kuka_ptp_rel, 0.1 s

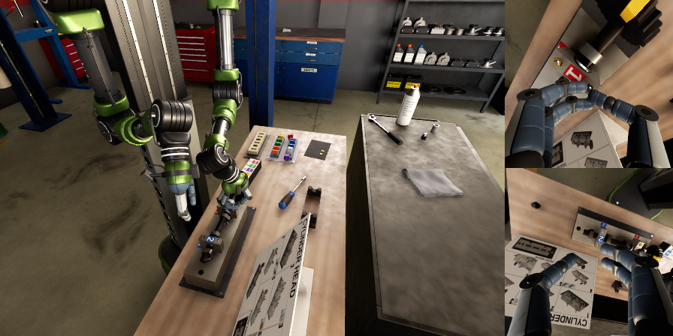R joints -7 -7 126 -26 -87 -144, 448 -221 1109, 0 0 -100, -82 57 0, 35, tips 0 -27 146, 12 25 147, -12 25 147. L joints -46 5 80 -32 -100 -68, 386 -30 919, -4 -8 -100, 39 92 -9, 0, tips 0 8 129, 12 -11 131, -12 0 128. Torso joints 838. Base. Camera 907 -402 1599, -59 52 -62, 68 73 -2

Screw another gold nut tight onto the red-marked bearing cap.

R: GRIP(34.8)
L: PTP_REL {A1 -0.46, A2 -0.29, A3 0.54, A4 -1.05, A5 0.94, A6 -2.39}
L: GRIP(4.3)
L: SET_thumb({thumb_x 0.0, thumb_y 3.1, thumb_z 0.1})
L: SET_index({index_x 0.0, index_y -2.6, index_z -0.1})
L: SET_middle({middle_x 0.0, middle_y -5.7, middle_z 0.8})
